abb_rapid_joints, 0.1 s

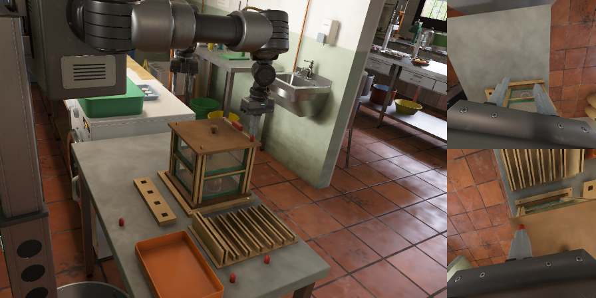R joints 90 10 -112 68 -69 8 64, 605 -132 274, 1 0 -100, -100 8 -1, 0. L joints 100 30 -120 98 -64 5 43, 534 254 306, 0 0 -100, 91 -41 0, 50. Torso joints 938. Base. Camera -183 -975 762, 56 70 -45, 81 -57 12
T_ROB_R: MoveAbsJ [90.2,9.5,-111.8,67.7,-69.4,8.0,64.4], vmax, fine, tool0;
T_ROB_R: g_MoveTo 0.0;
T_ROB_L: MoveAbsJ [100.1,30.1,-119.9,97.9,-64.3,5.2,42.5], vmax, fine, tool0;
T_ROB_L: g_MoveTo 50.2;
Set_torso [938.4];
Set_base [0.0,0.0,0.0];

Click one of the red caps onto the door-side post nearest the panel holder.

T_ROB_R: MoveAbsJ [89.2,9.2,-112.3,66.4,-68.8,8.1,63.7], vmax, fine, tool0;
T_ROB_R: g_MoveTo 0.2;
T_ROB_L: MoveAbsJ [100.0,29.8,-119.9,97.2,-64.3,5.5,42.2], vmax, fine, tool0;
Set_base [-0.1,0.0,0.0];
